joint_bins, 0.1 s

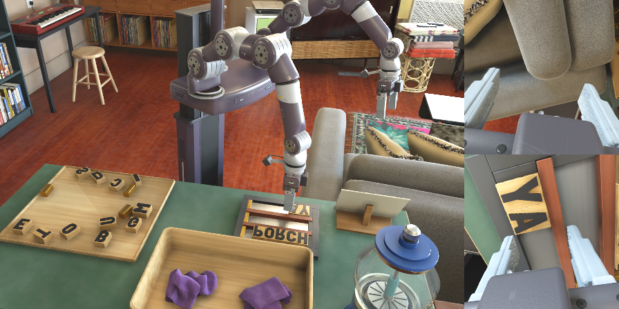R joints 7 54 18 88 0 20 -32, 480 -238 68, 1 0 -100, 44 -90 1, 59. L joints 6 41 5 83 1 41 -6, 569 236 257, 15 0 -99, 0 -100 0, 94. Torso joints 797. Base. Camera 974 -1157 895, -53 66 -54, 77 64 3

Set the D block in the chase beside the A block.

141 121 132 137 128 123 132 159 128 128 128 128 128 128 128 255 128 128 128 128
